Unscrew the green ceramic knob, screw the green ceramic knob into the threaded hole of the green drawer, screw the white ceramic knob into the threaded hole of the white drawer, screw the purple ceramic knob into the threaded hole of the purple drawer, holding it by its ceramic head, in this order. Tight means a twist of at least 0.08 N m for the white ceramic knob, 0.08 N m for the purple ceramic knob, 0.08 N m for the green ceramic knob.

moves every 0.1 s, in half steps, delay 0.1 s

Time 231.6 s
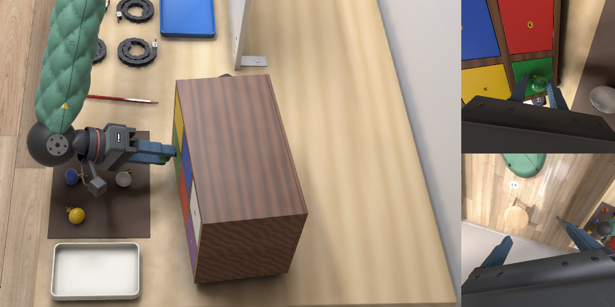C553 R356710441500600500579500562110e258663363 L503790465593532517468595502038e458695557

L496498499386462479500
L498496502386462479500
L498496502386462477500e498556518
L498496502386462477500
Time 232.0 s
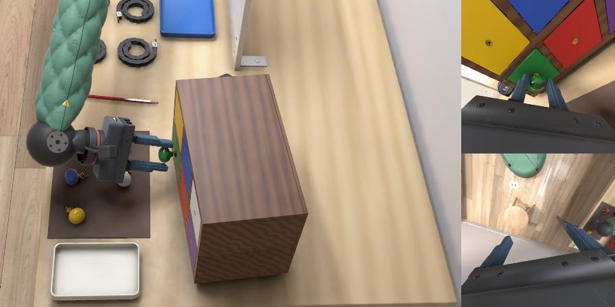C553 R356710441500600500579500562110e258663363 L503790465593532517492565424036e458707564

L496496499388464478500
L496496501386462479500e495550513
L496496501388464480500
L496496499386462479500
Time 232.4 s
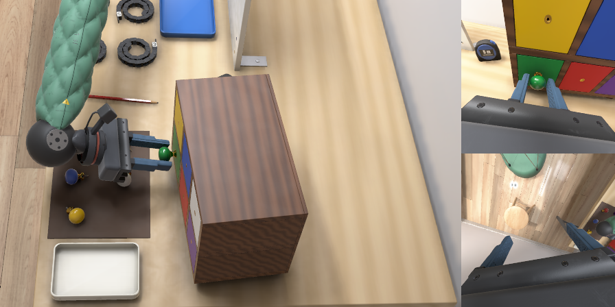C553 R356710441500600500579500562110e258663363 L503790465593531517522487403036e457717570

L496496499388462480500e493548507
L498496500390464478500
L498496502414472483500
L498496502441480488488
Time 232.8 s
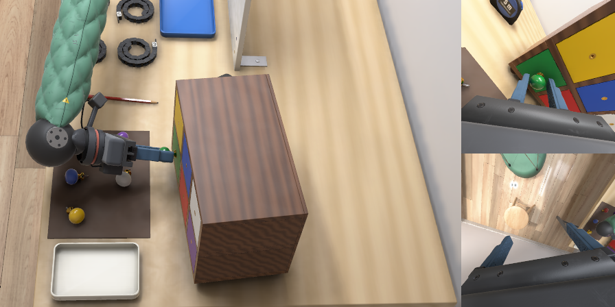C553 R356710441500600500579500562110e258663363 L503790465594531517535420451036e455726573

L498494500488496498500
L496496499534512505500
L498494500575526513500e507472475
L498494500600534518500
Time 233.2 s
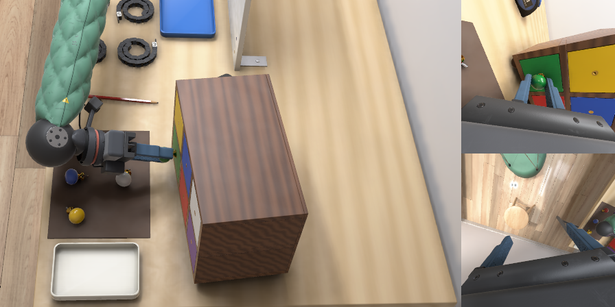C553 R356710441500600500579500562110e258663363 L503790465594531517535421450028e456724573

L498494500613538518494e508458469
L498494500616538519500
L498494500615538519500e506460460
L498494500616540521500
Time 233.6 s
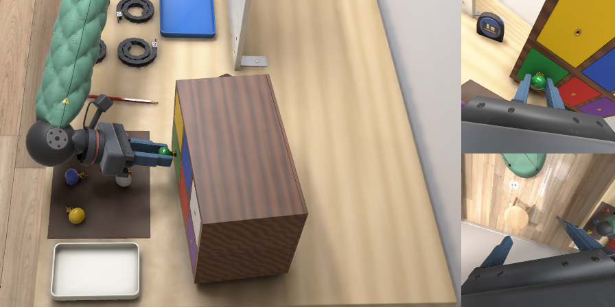C553 R356710441500600500579500562110e258663363 L503790465593531517522489403029e457715568

L498494500614538521500e504456458
L498496500614538521500
Re506510499 L498496500612538520500e501452453
L498496500614538521500
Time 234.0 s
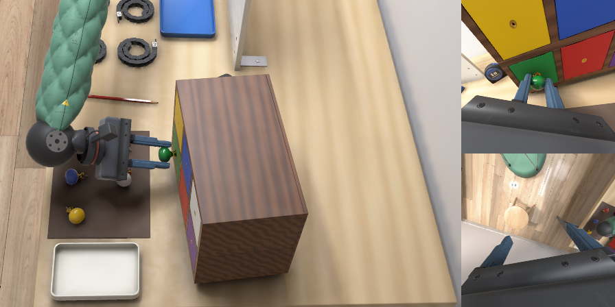C553 R356710441500600500579500562110e258663363 L503790465594531517491566426029e458704562

L498496500616538521500
L498496500614538521500e496452446
L498496500612538520505
L498494502607534517500e491448433
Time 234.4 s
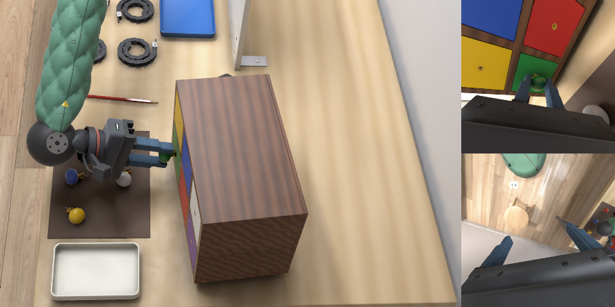C553 R356710441500600500579500562110e258663363 L503790465594531516468595504029e458692554

L498494502569520512500
L498494502528508504500
hold
hold
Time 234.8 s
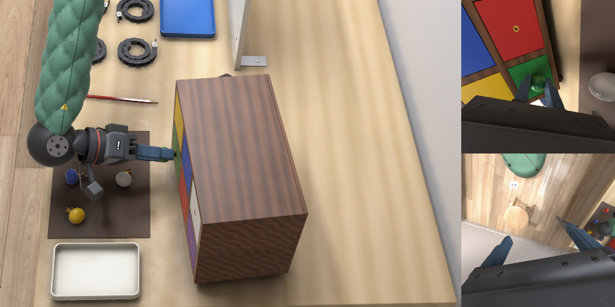C553 R356710441500600500579500562110e258663363 L503790465594531517465582545028e457687550

hold
hold
L498494500500500500520
hold
hold
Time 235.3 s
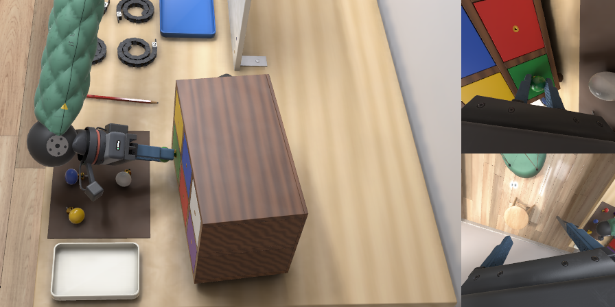C553 R356710441500600500579500562110e258663363 L503790465593532517464582545028e457687550

L496494501
L490494498
L464486487500496502500e502528492
L434478474500490508500e501532484
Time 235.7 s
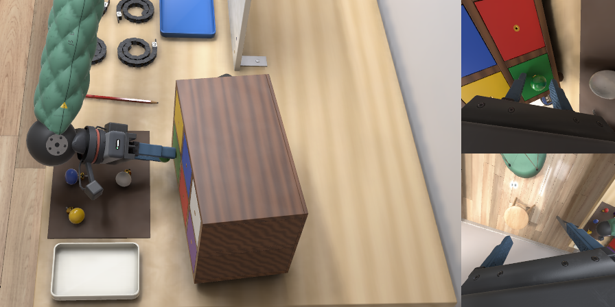C553 R356710441500600500579500562110e258663363 L502790464593532517464582545048e457688550

L425482467503476525500
L436490461498460538500e491508431
L452496466476444530500e492514439
L466500475453432509500
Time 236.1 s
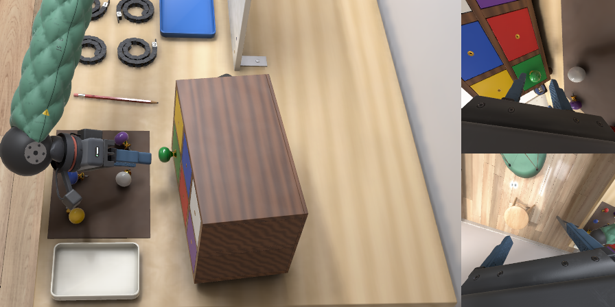C553 R356710441500600500579500562110e258663363 L488787457580549535441573533048e456690542

L476502485442426493500
L482500488442424482500
L485500491445424477500
L485502491449422471500e495544473
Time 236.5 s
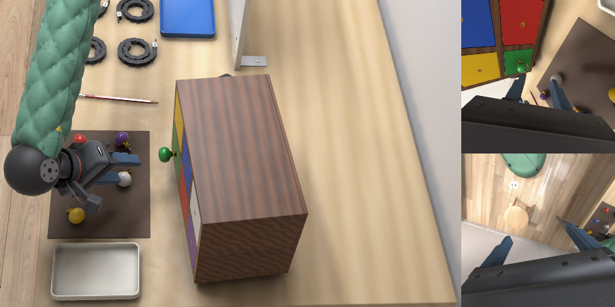C553 R356710441500600500579500562110e258663363 L484788453560562550445578469048e456699541

L487502491453420468500e494536470
L487502491456420467500e494526470
L489504494460420464500e492502460
L489504494463418460500e491502462
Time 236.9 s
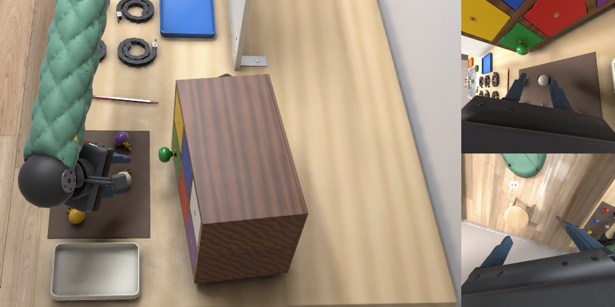C553 R356710441500600500579500562110e258663363 L481790451543569558495566425048e455702537

Re504506499 L491500494465416458500e490494457
L492506498470416457500e491506462
L492504498473414454500e493518466
L493510503477416453500e492514468
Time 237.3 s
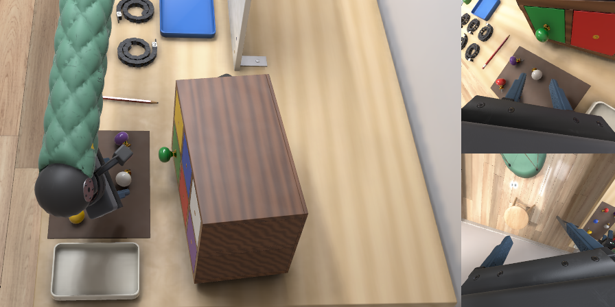C553 R356710441500600500579500562110e258663363 L480791450528573563560538429048e455702533

Re504508499 L498512508480420449500e493506472
L500514510482430449500e495508476
L498512510490456467500e495518483
hold
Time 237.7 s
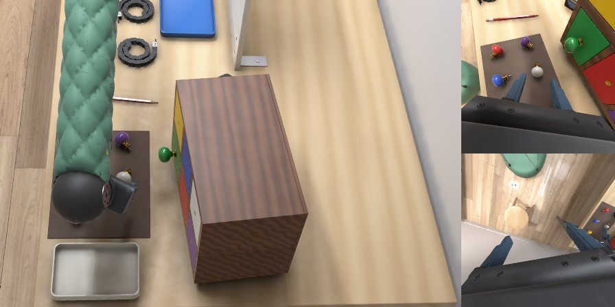C553 R356710441500600500579500562110e258662363 L480795452519574565595502470048e454702532

hold
hold
hold
hold
hold
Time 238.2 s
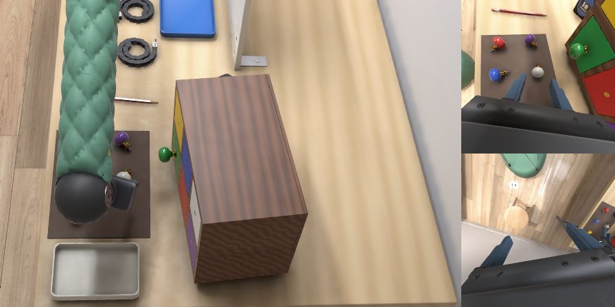C553 R356710441500600500579500562110e258663363 L480795452518574565596500473048e454702532

L496494501
hold
L498496502
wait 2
L502514519498500500500
L505532536
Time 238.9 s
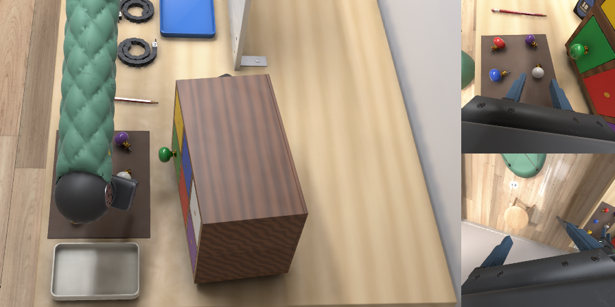C553 R356710441500600500579500562110e258663363 L480795452518574565596500473048e455702533

L507536538
L505526527
L502518519
L501510515
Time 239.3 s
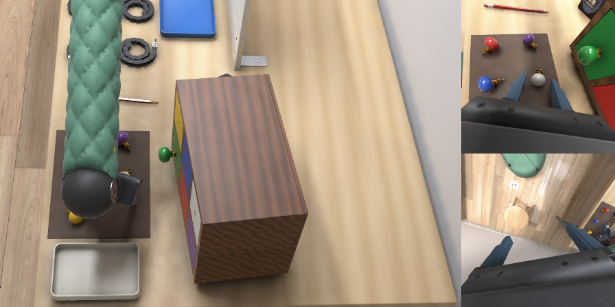C553 R356710441500600500579500562110e258663363 L482802459518574565596500473048e455705537

L498504508
hold
L498496500500502500500
L498496500500502500474
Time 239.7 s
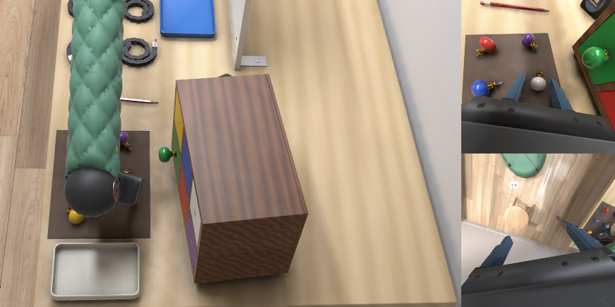C553 R356710441500600500579500562110e258663363 L482804461518574564596500473048e456706538

hold
hold
hold
hold
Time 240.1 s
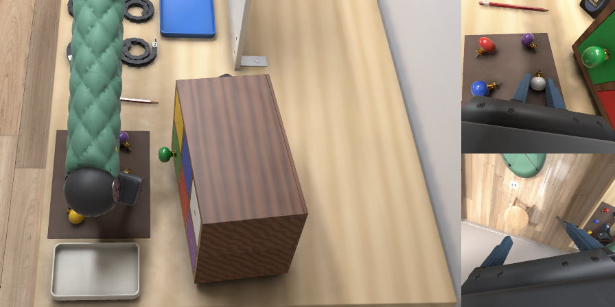C553 R356710441500600500579500562110e258663363 L482804461519574564596500472028e456706538

hold
L498494502500500500493
L498494502500500500504
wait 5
L498484500
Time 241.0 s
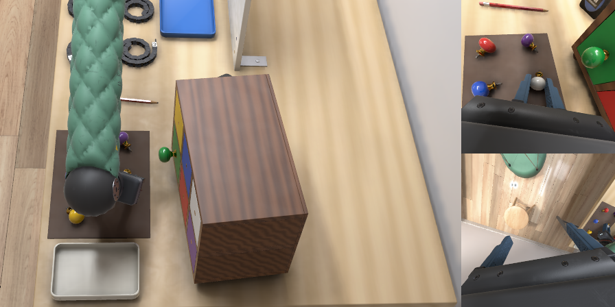C553 R356710441500600500579500562110e258663363 L482804461519574564596500472028e456706538

L498470498500500498500
L503446486497508493500e497476483
L508428469492520488500
L517422446486534479500
